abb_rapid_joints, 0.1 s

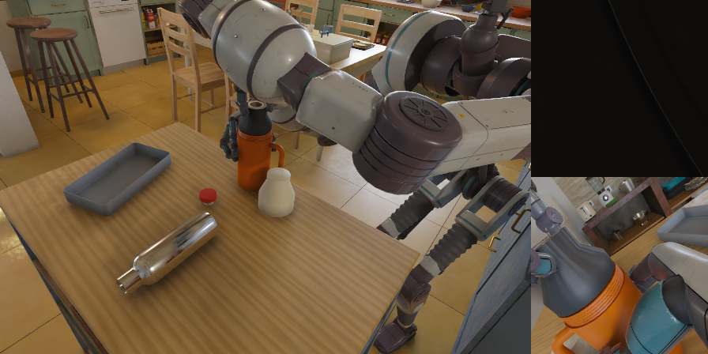R joints 34 35 9 128 77 -63 49, 611 -192 112, 3 92 -40, 100 -4 0, 87, tips 21 8 154, 29 118 157, 6 113 155. L joints 124 5 -76 76 128 -104 -84, 612 -183 241, 0 0 -100, 97 25 0, 49, tips 22 -21 153, 33 -88 155, 9 -91 155. Torso joints 379. Base. Camera 922 501 581, -36 -72 -60, -91 41 5
T_ROB_R: MoveAbsJ [33.6,34.8,9.3,128.2,76.9,-63.4,49.0], vmax, fine, tool0;
T_ROB_R: g_MoveTo 87.1;
T_ROB_R: Set_thumb [21.5,7.8,153.9];
T_ROB_R: Set_index [29.5,117.8,157.0];
T_ROB_R: Set_middle [5.9,112.9,155.2];
T_ROB_L: MoveAbsJ [123.8,5.0,-75.7,76.5,127.5,-104.1,-83.9], vmax, fine, tool0;
T_ROB_L: g_MoveTo 49.0;
T_ROB_L: Set_thumb [21.7,-20.5,153.2];
T_ROB_L: Set_index [33.4,-88.5,154.8];
T_ROB_L: Set_middle [9.0,-91.5,155.1];
Set_torso [379.2];
Set_base [0.0,0.0,0.0];

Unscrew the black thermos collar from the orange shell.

T_ROB_R: g_MoveTo 72.5;
T_ROB_R: Set_thumb [23.0,43.7,149.9];
T_ROB_R: Set_index [29.5,106.4,159.1];
T_ROB_R: Set_middle [6.3,97.6,154.0];
T_ROB_L: MoveAbsJ [123.8,5.3,-75.7,76.8,127.5,-103.6,-83.1], vmax, fine, tool0;
T_ROB_L: g_MoveTo 42.2;
T_ROB_L: Set_thumb [22.2,-29.1,152.2];
T_ROB_L: Set_index [33.3,-85.6,154.7];
T_ROB_L: Set_middle [8.5,-85.9,153.1];
Set_base [0.0,-0.3,0.0];
